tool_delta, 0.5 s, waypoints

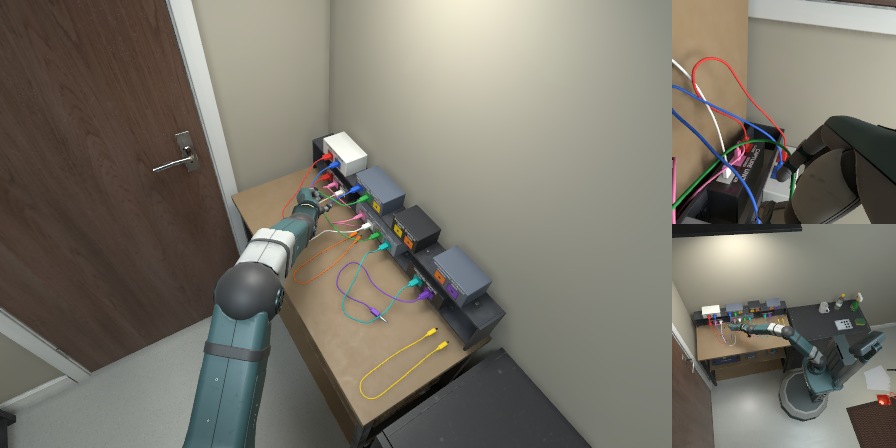R -12 803 772, 63 56 54, -58 -13 80, 14, tips 15 26 124, 15 67 125, 6 43 74. Base. Camera 977, 2 76 65, 100 -3 0

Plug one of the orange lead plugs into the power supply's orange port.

R530487471501500501495t501506499i501494499m500499500
